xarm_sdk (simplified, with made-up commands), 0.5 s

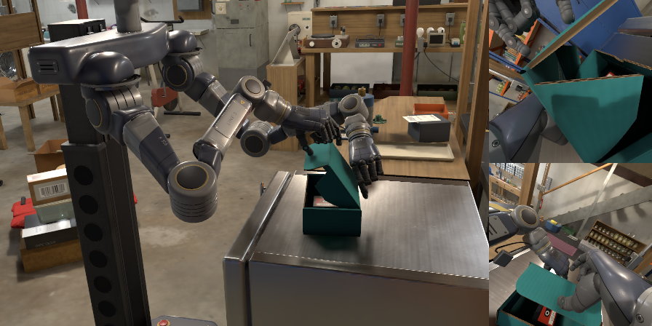R 523 -12 1041, 32 28 -91, 93 8 35, 38, tips 15 10 125, 15 83 126, 6 44 74, -10 40 66, -21 39 59. L 626 14 913, 25 -22 -94, -1 97 -24, 18, tips 15 -24 125, 15 -70 125, 7 -43 74, -10 -40 66, -21 -39 59. Base. Camera 630 -1154 1438, -25 90 -36, 97 25 -5
right.set_servo_cartesian([523.4, -12.4, 1041.4, 158.9, -13.9, 100.0])
right.set_gripper_position(338)
right.move_thumb(15.1, 10.1, 124.6)
right.move_index(14.7, 82.9, 125.7)
right.move_middle(6.1, 43.7, 73.9)
right.move_ring(-9.6, 40.0, 65.8)
right.move_little(-21.0, 39.0, 59.3)
left.set_servo_cartesian([626.0, 14.4, 912.6, -165.9, 14.0, -175.7])
left.set_gripper_position(157)
left.move_thumb(15.1, -23.8, 124.6)
left.move_index(15.3, -69.9, 125.5)
left.move_middle(6.6, -43.2, 73.9)
left.move_ring(-9.7, -40.4, 66.3)
left.move_little(-21.0, -39.2, 59.4)
base.move(0.0, 0.0, 0.0)

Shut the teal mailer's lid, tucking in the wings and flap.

right.set_servo_cartesian([520.4, -12.2, 1003.6, 151.5, -13.2, 101.8])
right.set_gripper_position(330)
right.move_thumb(14.8, 10.6, 124.6)
right.move_middle(6.0, 43.7, 74.0)
right.move_ring(-9.7, 40.2, 65.5)
right.move_little(-21.6, 39.1, 59.7)
left.set_servo_cartesian([626.2, 14.5, 912.4, -165.9, 14.0, -175.7])
left.set_gripper_position(156)
left.move_thumb(15.0, -23.9, 124.5)
left.move_index(15.2, -69.6, 125.5)
left.move_middle(6.6, -43.5, 73.6)
left.move_little(-21.6, -39.2, 59.6)
